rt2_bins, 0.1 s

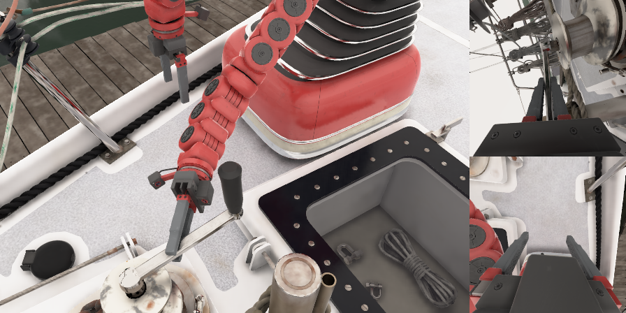R 506 91 315, 0 0 -100, 0 -100 0, 80. L 679 450 277, 63 78 -8, -21 6 -98, 13. Camera 768 808 877, -34 -60 -73, -86 50 -1

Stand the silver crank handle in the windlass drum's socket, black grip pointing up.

0 128 128 128 128 128 128 0 127 129 125 126 126 128 255
